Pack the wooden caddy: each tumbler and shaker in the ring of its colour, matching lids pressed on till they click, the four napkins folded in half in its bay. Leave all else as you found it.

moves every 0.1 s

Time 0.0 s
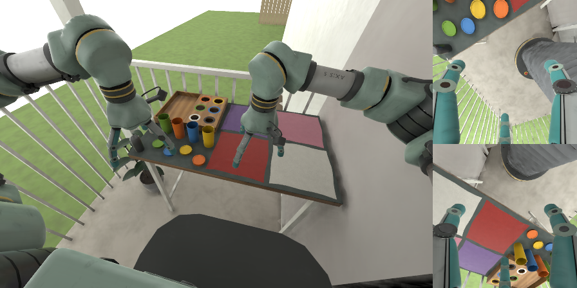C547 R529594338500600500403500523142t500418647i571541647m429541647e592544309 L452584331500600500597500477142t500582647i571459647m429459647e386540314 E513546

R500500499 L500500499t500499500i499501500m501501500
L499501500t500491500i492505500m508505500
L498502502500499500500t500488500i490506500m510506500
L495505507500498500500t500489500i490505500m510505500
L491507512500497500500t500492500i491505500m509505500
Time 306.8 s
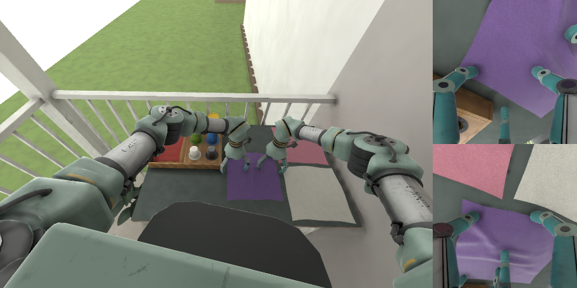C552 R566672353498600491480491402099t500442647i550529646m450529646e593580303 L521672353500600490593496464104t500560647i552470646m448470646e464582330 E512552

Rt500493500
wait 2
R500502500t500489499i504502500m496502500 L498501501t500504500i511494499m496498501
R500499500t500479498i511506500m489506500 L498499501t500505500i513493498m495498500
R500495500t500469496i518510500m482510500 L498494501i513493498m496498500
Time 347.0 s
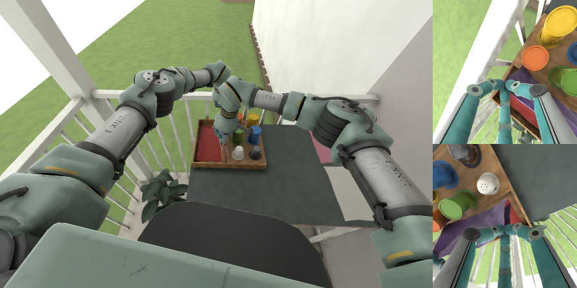C553 R510631360491599510411496454002t500491645i507504644m491505644e572565312 L513631415512590542585513449003t500510645i509495646m493496645e465561335 E512552

R500518499 L500517499
R500518499 L499518498
R500518499 L499518498
R499518499 L499518498
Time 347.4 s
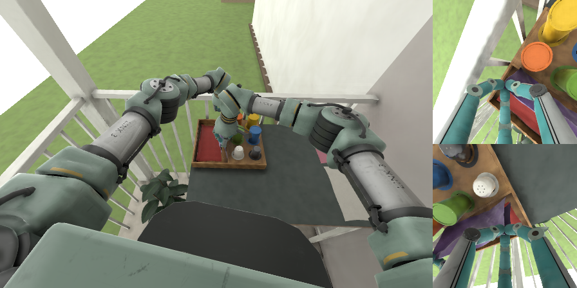C553 R510638360491599510411496454002t500491645i507504644m491505644e571569311 L512638415512590542585513449003t500510645i509495646m493496645e467565334 E512552

R499518499 L498518498
R498518499 L497517499
R496517499 L495517498
R493517499 L493516498
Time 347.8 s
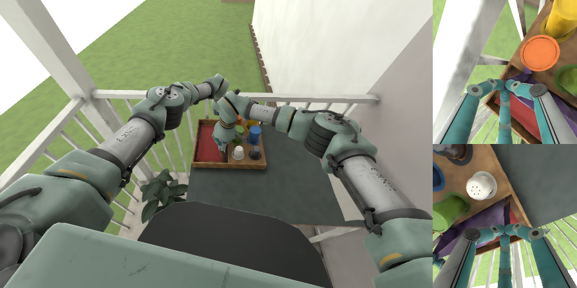C553 R510643360491599510412496454002t500491645i507504644m491505644e569573311 L512643415511590542585513449003t500510645i509495646m493496645e469570332 E512552

R490515499 L491515498
R489514499 L488514499
R488513499 L487512499
R487513499 L487512499
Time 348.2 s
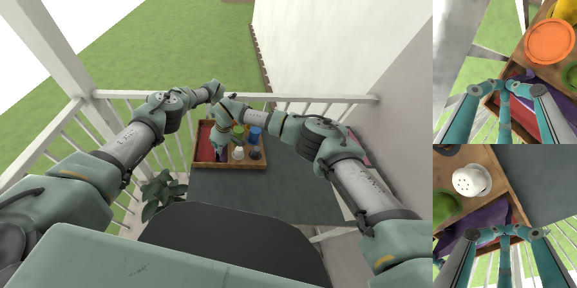C553 R505649360491599510412496454002t500491645i507504644m491505644e565576311 L508649415512590542585513449003t500510645i509495646m493496645e468573332 E512552

R487512499 L486512498
R486512499 L486512498
R486511500 L485511498
R485511500 L486510498
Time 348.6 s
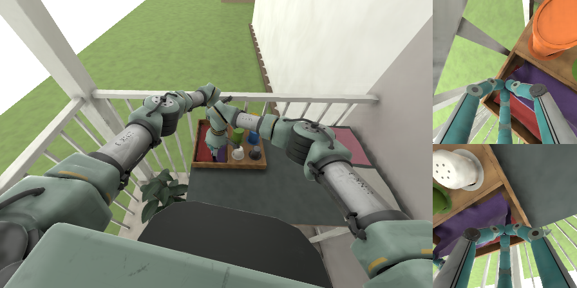C553 R501653360491599510412496454002t500491645i507504644m491505644e559579310 L503653415512590542585513449003t500510645i509495646m493496645e465576332 E512552

R486510500 L485510499
R485510499 L485509499
R485510499 L484509499
R484510499 L484509498
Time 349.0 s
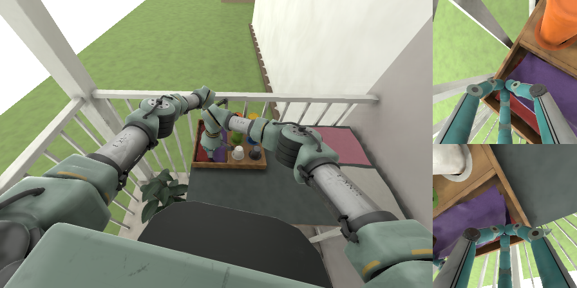C553 R496656360491599510412496454002t500491645i507504644m491505644e553581309 L498656416512590542585513449003t500510645i509495646m493496645e462578332 E512552

R485509500 L484509498
R485509499 L485509498
R485509499 L484508499
R485508499 L484507499
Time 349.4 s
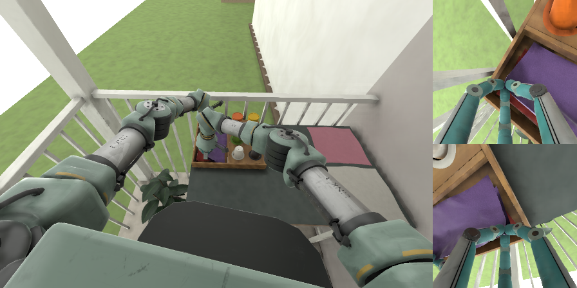C553 R490660360491599510412496454002t500491645i507504644m491505644e546583308 L492660416512590542585513449003t500510645i509495646m493496645e459580331 E512552

R484507499 L485506499
R486506499 L487505498
R489504499 L489504498
R493503499 L492503498
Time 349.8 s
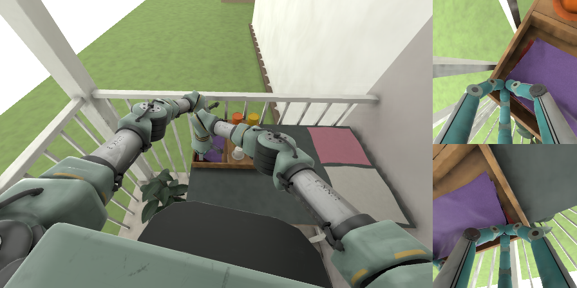C553 R486662360491599510412496453002t500491645i507504644m491505644e539584306 L488662416512590542585513449003t500510645i509495646m493496645e456581331 E512552

R496501500 L495502498
hold
R499500499
hold
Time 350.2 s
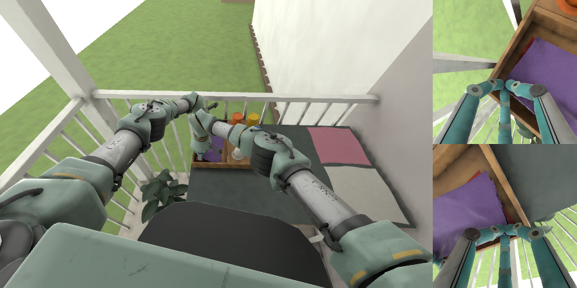C553 R484662361491599510412496454002t500491645i507504644m491505644e537584306 L487663416512590542585513449003t500510645i509495646m493496645e455581331 E512552

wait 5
L501498498
hold
hold
hold
R501499499 Lm514508491
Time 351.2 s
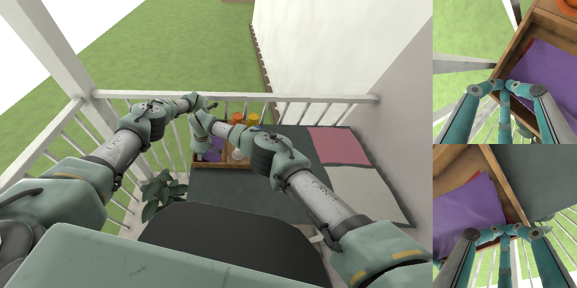C553 R484662361491599510412496454002t500491645i507504644m491505644e536584306 L487662416512590542585513449003t500510645i509495646m493496645e455581331 E512552

R501498499t500505497i493497496m507495495 L500498497t500493496i489506493m510505494
Rt500495500i503503500m498501500 Lt500504500i501499498m498498499
R501498498t500492502i508505503m494503502 L500497498t500505501i504497500m495497501
R502498498t500485502i513508503m488507503 L500497498t500513501i512493500m487492501
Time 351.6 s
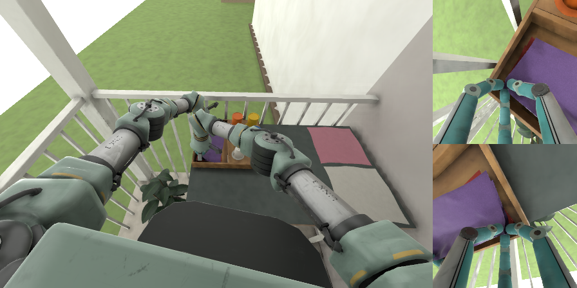C553 R484662361491599510412496454007t500488645i509505644m490506644e537584306 L487662416512590542585513449007t500513645i510495645m491495645e454581331 E512552

R502497498t500492502i509505503m492504503 L500497497t500507501i508495502m492495502
R503496498t500492501i508505501m492504501 L500496497t500509501i509495501m490494501
R503494497t500497500i504502500m496502500 L500494497t500503500i504498500m496498500
R504491497t500496500i504502500m496503500 L500490496t500505500i505497500m495497500
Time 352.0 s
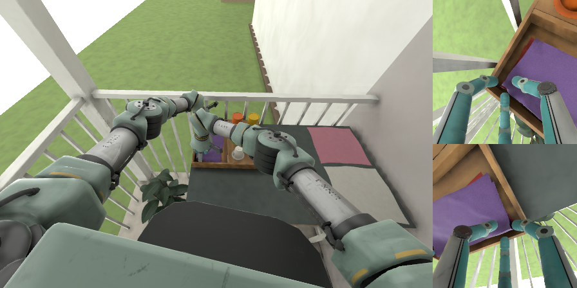C553 R485660360491599510411496454031t500476647i521512646m480512647e539584307 L487660416512590542585513449030t500523647i520489646m480488646e453580332 E512552

R506488496t500497500i503502500m497502500 L500487495i503498500
R508484495t500496500i503502500m497502500 L500483494t500504500i504498500m496498500
R510480495 L500480494
R511478495m498501500 L501478494
